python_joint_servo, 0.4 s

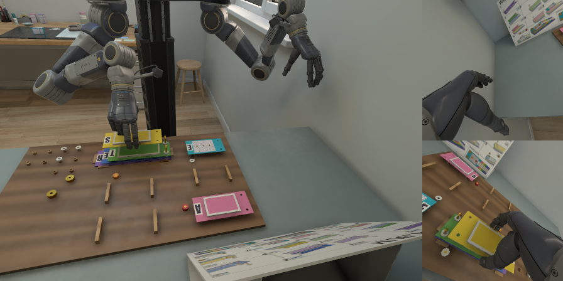R joints 67 50 -83 125 26 -96 53, 432 -238 889, 0 -1 -100, 97 -25 0, 69, tips 15 3 124, 24 87 125, 6 88 125, -10 41 61, -22 40 55. L joints 48 58 -30 106 38 -111 13, 495 337 1032, 4 1 -100, -99 -10 -4, 96, tips 15 12 123, 21 -106 124, 4 -106 125, -13 -107 122, -28 -104 102. Torso joints 527. Base. Camera 1000 -305 1311, -67 41 -62, 47 88 8
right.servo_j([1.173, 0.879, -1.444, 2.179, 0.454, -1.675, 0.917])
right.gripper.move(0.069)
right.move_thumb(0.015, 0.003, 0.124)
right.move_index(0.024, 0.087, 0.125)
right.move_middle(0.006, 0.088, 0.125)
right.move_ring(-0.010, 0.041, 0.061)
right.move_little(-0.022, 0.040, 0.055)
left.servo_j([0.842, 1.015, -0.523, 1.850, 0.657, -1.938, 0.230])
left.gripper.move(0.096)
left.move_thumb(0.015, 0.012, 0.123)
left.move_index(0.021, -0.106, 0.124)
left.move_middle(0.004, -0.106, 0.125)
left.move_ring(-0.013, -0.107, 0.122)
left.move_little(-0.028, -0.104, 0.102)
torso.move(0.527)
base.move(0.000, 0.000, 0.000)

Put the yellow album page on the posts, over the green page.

right.servo_j([1.085, 0.874, -1.454, 2.151, 0.393, -1.699, 0.973])
right.gripper.move(0.054)
right.move_thumb(0.015, 0.008, 0.124)
right.move_index(0.024, 0.085, 0.125)
right.move_middle(0.006, 0.086, 0.124)
right.move_little(-0.021, 0.040, 0.056)
